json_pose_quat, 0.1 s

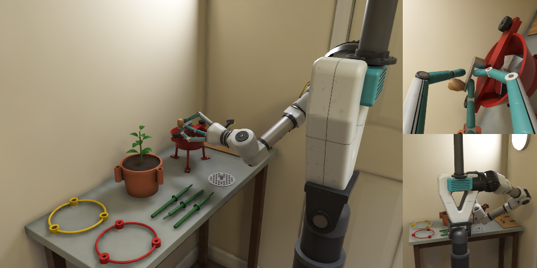R 620 -296 993, 98 -18 -6, -5 10 -99, 17, tips 0 -17 199, 12 7 198, -10 9 199. Base. Camera -114 751 1488, 49 -78 -38, -84 -54 2
{"arm": {"position": [0.620, -0.296, 0.993], "rotation": [0.460, -0.441, 0.581, -0.506], "gripper": 0.017, "thumb": [0.000, -0.017, 0.199], "index": [0.012, 0.007, 0.198], "middle": [-0.010, 0.009, 0.199]}, "base": [0.000, 0.000, 0.000]}

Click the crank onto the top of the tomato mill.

{"arm": {"gripper": 0.025, "thumb": [0.000, -0.018, 0.200], "index": [0.015, 0.008, 0.199], "middle": [-0.020, 0.010, 0.199]}}
